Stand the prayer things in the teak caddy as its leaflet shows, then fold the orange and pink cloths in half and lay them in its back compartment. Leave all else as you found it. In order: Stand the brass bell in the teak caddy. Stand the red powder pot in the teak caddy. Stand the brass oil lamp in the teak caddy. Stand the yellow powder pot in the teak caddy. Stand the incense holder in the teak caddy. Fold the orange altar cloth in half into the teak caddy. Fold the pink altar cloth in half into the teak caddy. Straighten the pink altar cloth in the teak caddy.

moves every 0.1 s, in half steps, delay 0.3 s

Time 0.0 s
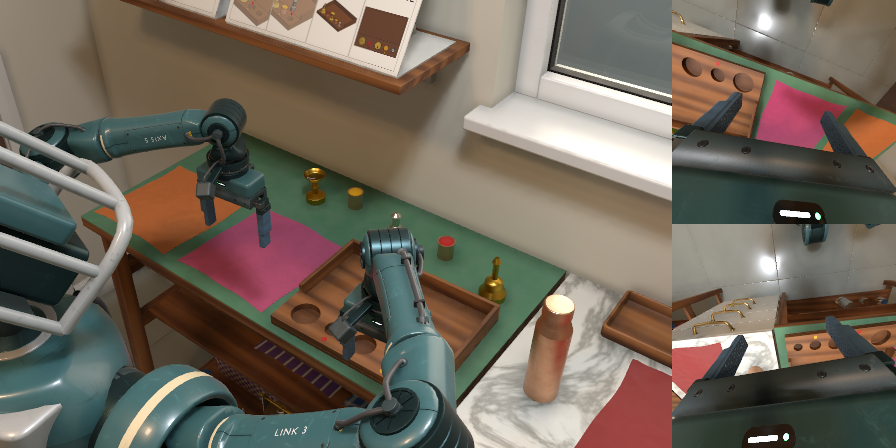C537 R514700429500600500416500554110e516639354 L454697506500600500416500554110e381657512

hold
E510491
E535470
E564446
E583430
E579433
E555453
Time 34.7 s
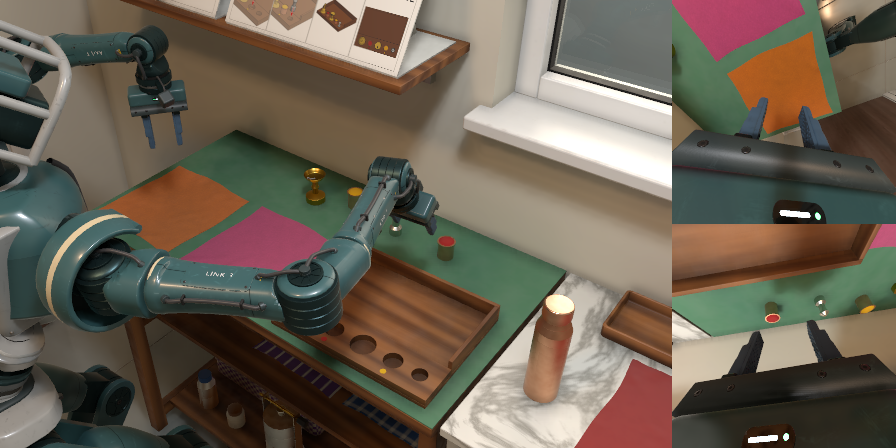C537 R537713533528583547416497554062e488671437 L409696582500600500402500479044e338656602

R524540519
R510520506
R503506502
hold
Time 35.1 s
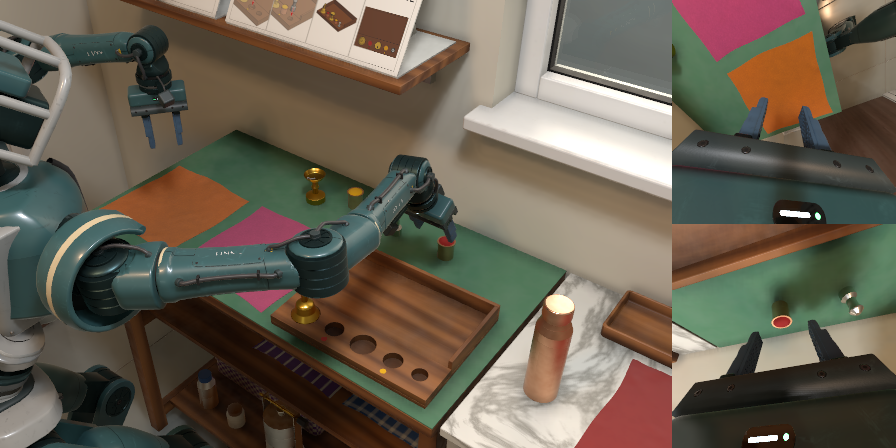C537 R547724541531587538423499564065e491672456 L409696582500600500402500479044e338656602

R501502498
hold
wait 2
R509514508
R517528515
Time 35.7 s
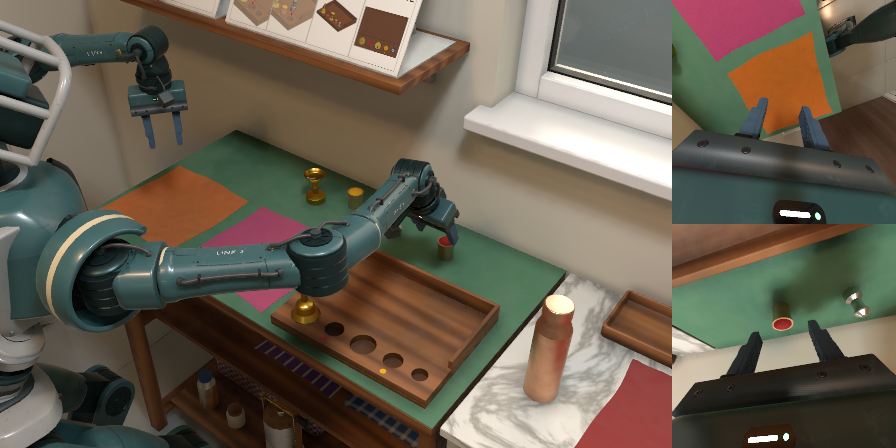C537 R548726542531587538423500563065e491673458 L409696582500600500402500479044e338656602

R520540521
R520542521
R517540519
R514534515
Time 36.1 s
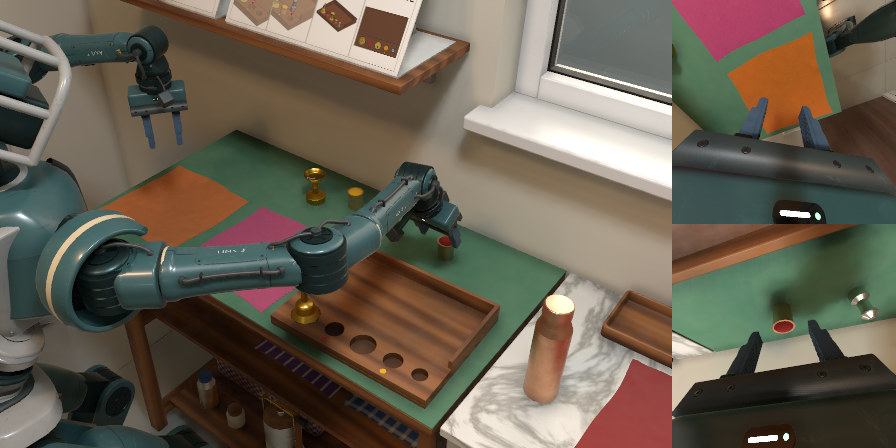C537 R550729544531587538423500563065e491675461 L409696582500600500402500479044e338656602

R508520510
hold
R500500500
R500500500501500498461
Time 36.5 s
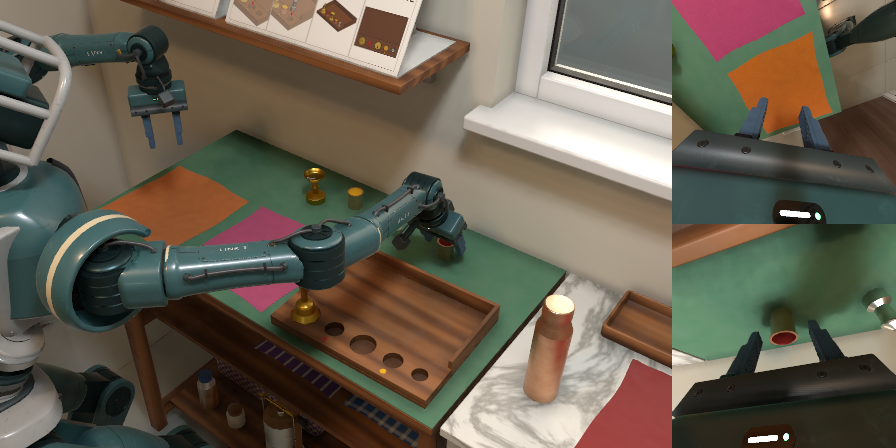C537 R554737548531587538423500563065e490679468 L409696582500600500402500479044e338656602

R500500500
hold
hold
hold
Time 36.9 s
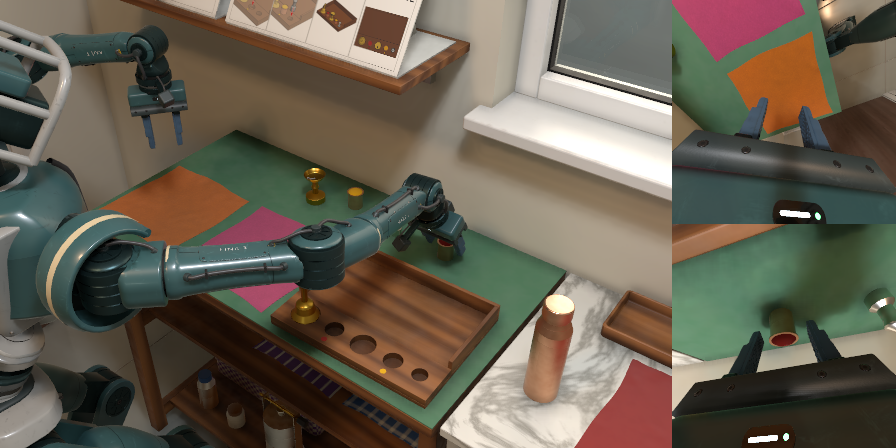C537 R554737548532587539423500563056e490680469 L409696582500600500402500479044e338656602

hold
hold
hold
R498480499
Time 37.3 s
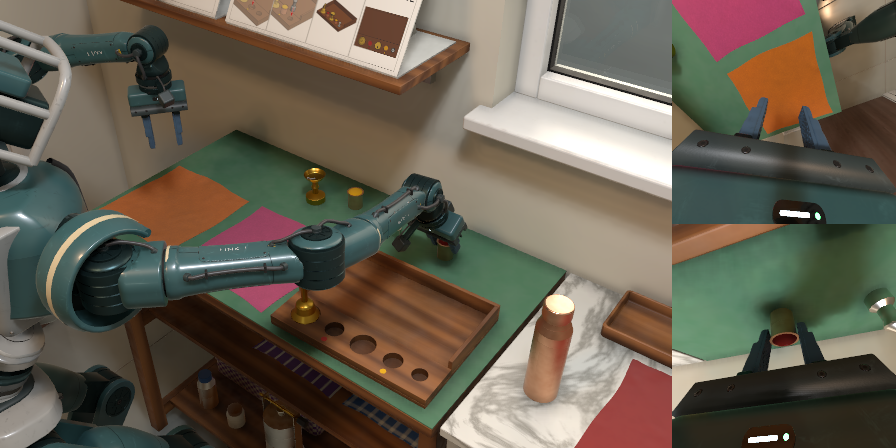C537 R554737548532587539423500563037e490680469 L409696582500600500402500479044e338656602

R496460495
R484442484500496500500e505468468
R467440469499492502500e503464439
R447450448499486502500e501472408
R431466432500482500500e496484389
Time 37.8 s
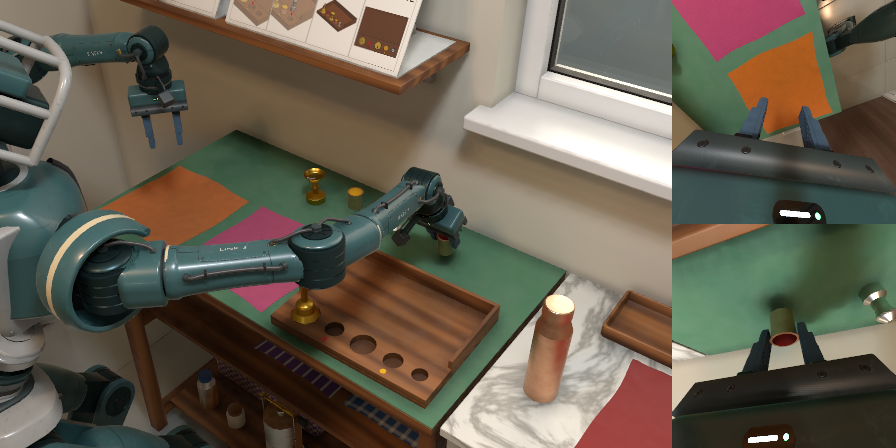C537 R553732547532587539423500563036e490678468 L409696582500600500402500479044e338656602

R424474425500478500500
R419478424499478502500
R419482424499478502500
R419486422499478502500
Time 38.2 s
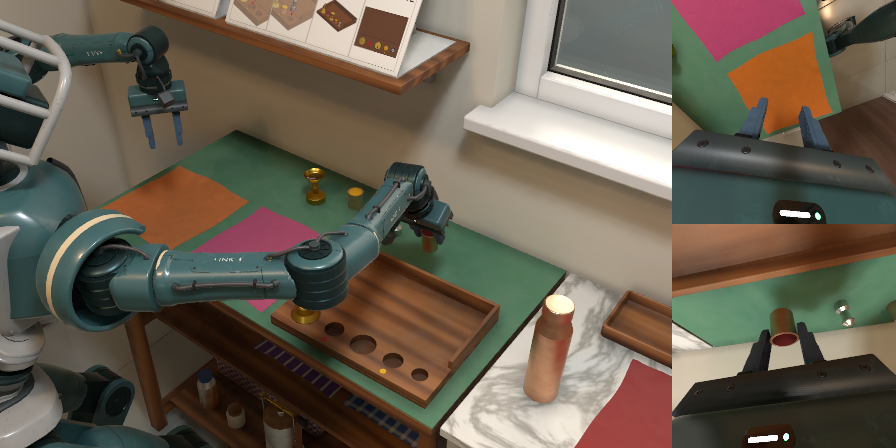C537 R542723536528586542416501555036e490672450 L409696582500600500402500479044e338656602

R421490421501478503500
R420496423501480503500
R419502422499480502500
R419506422499478502500
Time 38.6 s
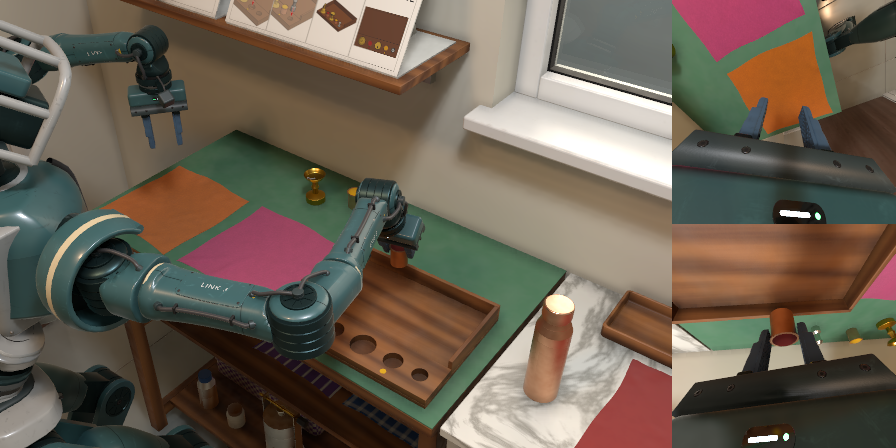C537 R525719520521587545409501541036e485674428 L409696582500600500402500479044e338656602

R420508420499478502500
R422514424499478502500e431526424
R434526438499482502500e440526444
R451540453500486500500
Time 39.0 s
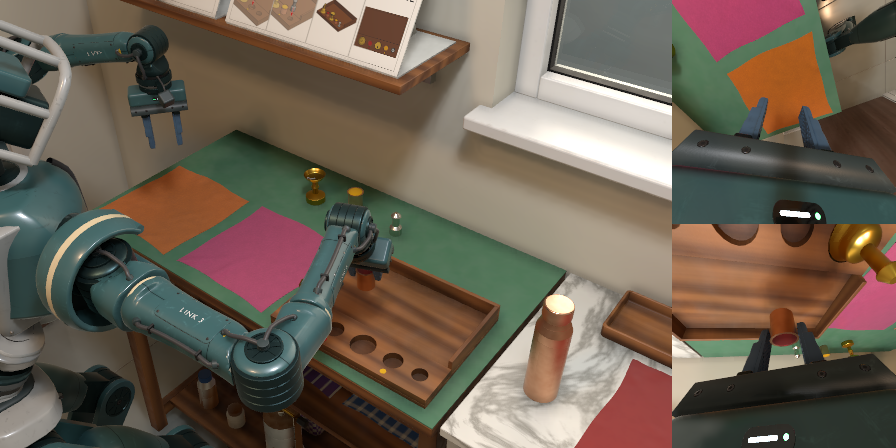C537 R508720503514587548404500528036e475677410 L409696582500600500402500479044e338656602

R474546473500492500500
R488544488
R497526498
hold
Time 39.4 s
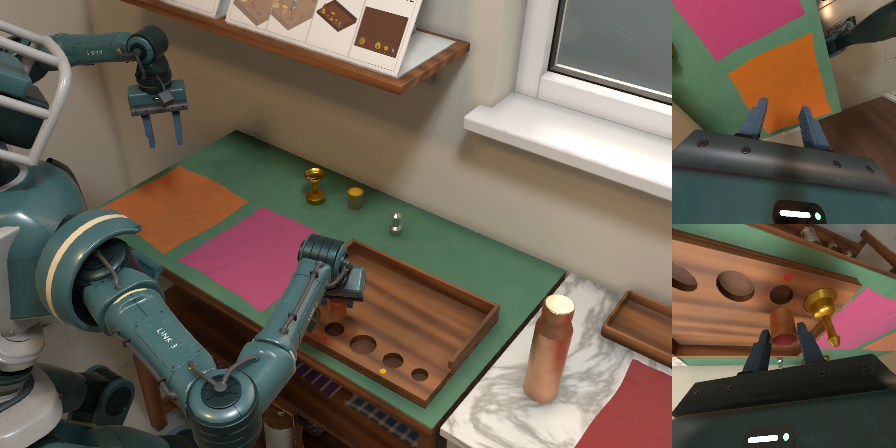C537 R496726491509587549401501517036e463682397 L409696582500600500402500479044e338656602

hold
R501500498
hold
R500506500
R502510501
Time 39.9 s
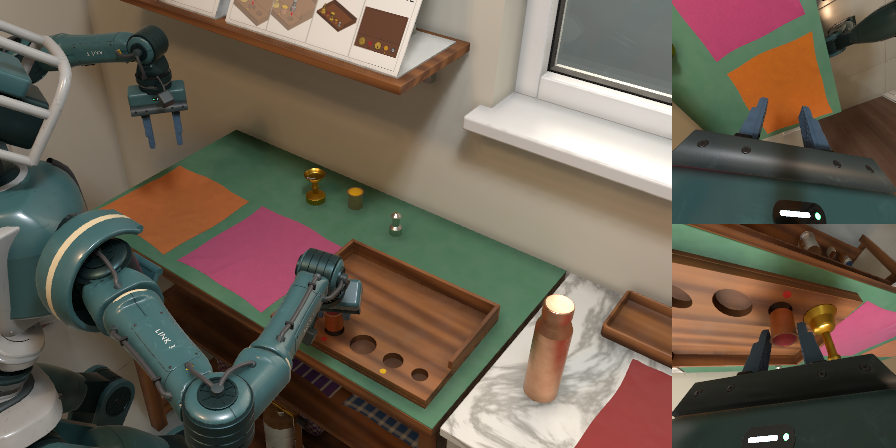C537 R495730491508587549401500516036e461682395 L409696582500600500402500479044e338656602

R502512501
R500510500
R500512500
R500512500
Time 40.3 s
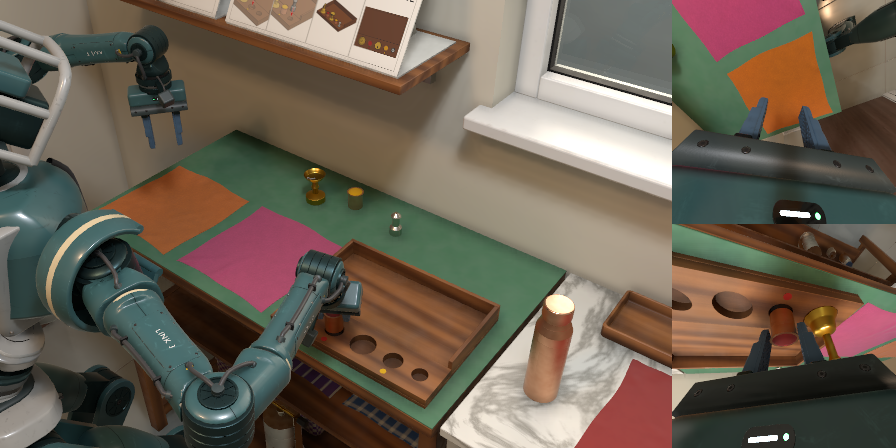C537 R496731491508587549401500516036e461681395 L409696582500600500402500479044e338656602

R500512500
R500512500
R500512500
R500508500
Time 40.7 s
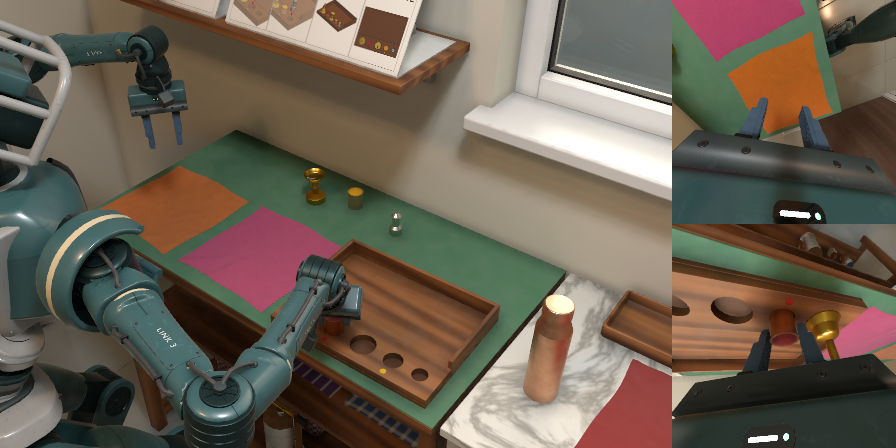C537 R496734491508587549401500516036e461681396 L409696582500600500402500479044e338656602

R500504500
hold
R500500500
hold
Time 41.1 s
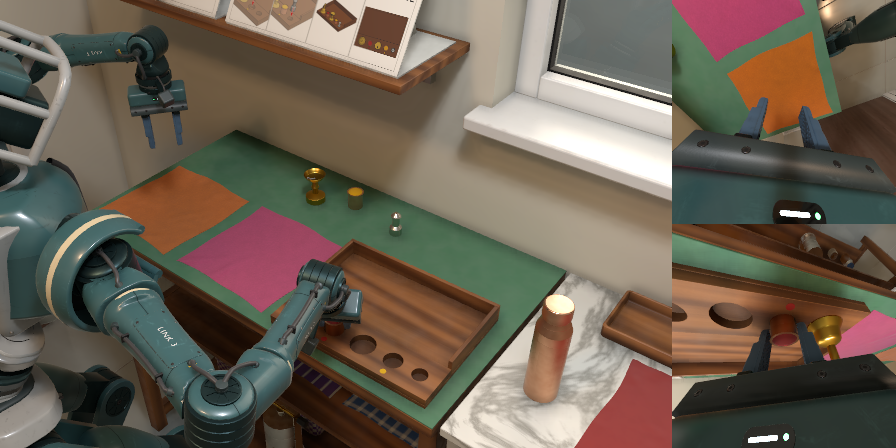C537 R496736491508587549401500516036e461681396 L409696582500600500402500479044e338656602

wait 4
R500500500500500500510
R500500500500500500508
hold
hold
hold
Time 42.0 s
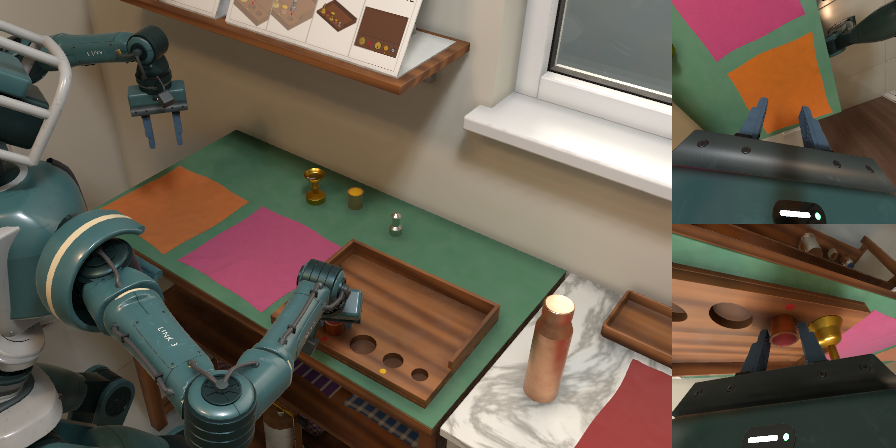C537 R496736491508587549401500516044e461681396 L409696582500600500402500479044e338656602

R499484495
R497466489
R498444487
R498432492500500500506
R501434522500504500500
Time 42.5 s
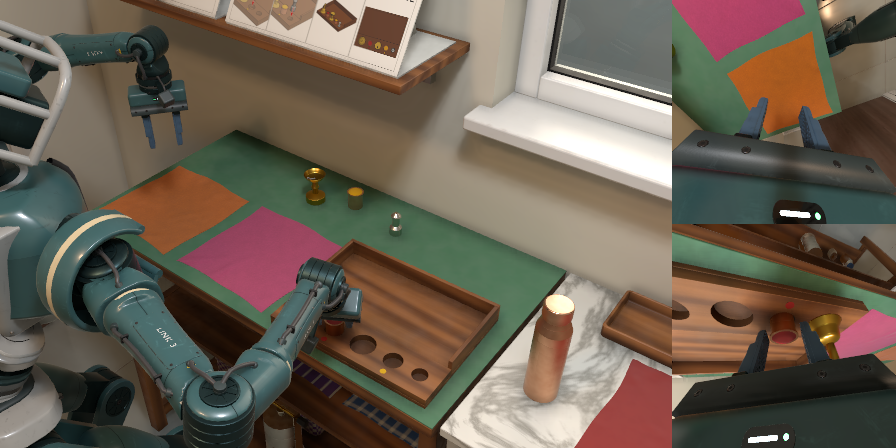C537 R496734490508587549401500516044e461681395 L409696582500600500402500479044e338656602

R507442560500510500509
R511452588500514500500
R511458599500514500506
R511462604500514500500
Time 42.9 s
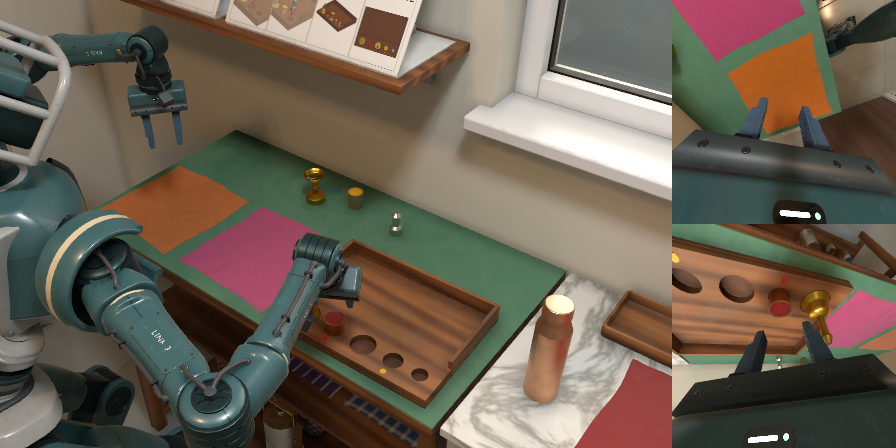C537 R496720492510587549402500518055e460681395 L409696582500600500402500479044e338656602

R511464604500514500507
R508466605502514501500
R504468607503514499506e548468603
R499474608501514498500e540466605
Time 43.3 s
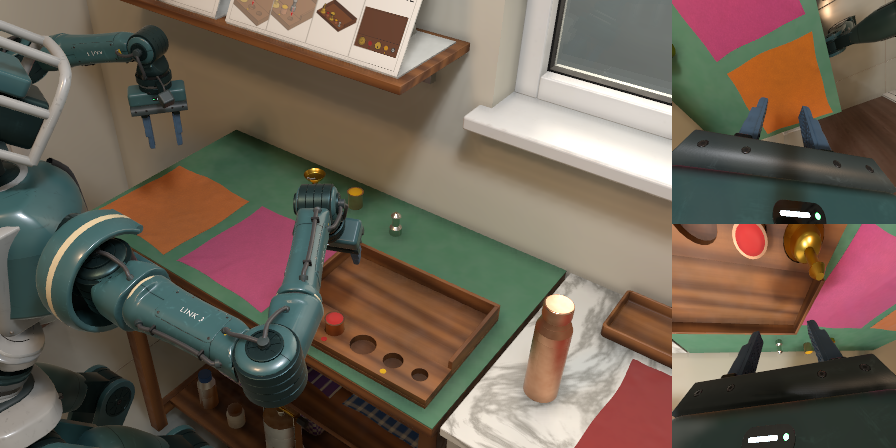C537 R498712512514587547404500528067e476676411 L409696582500600500402500479044e338656602

R493478610501516498500e532466612
R485488607500516500500e523476611
R478494608500516500500e514476610
R470504606501516498500e505480610
